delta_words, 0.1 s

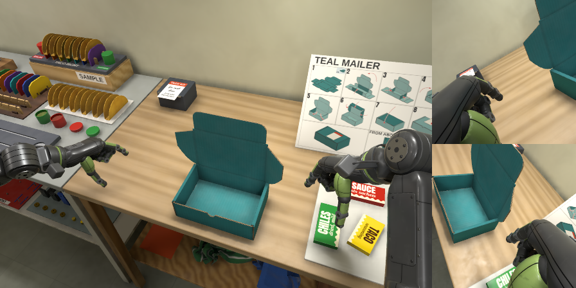R 183 534 371, -21 96 -17, -31 10 95, 69, tips 15 -12 123, 15 102 125, 6 44 74, -10 41 66, -22 39 59. L -324 605 556, 39 91 12, -51 32 -80, 59, tips 15 4 124, 15 -97 125, 6 -44 74, -10 -40 66, -22 -39 60. Base. Camera 1580, -5 69 72, 100 7 0

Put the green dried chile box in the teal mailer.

R right 9 down 4 near 2 tipleft 1 open 1t500500501i500504498m500500500r500500499l500500500 L right 8 up 1 near 1 tipaway 0 close 1t500500500m500500499r500500500l500500500 B506456499
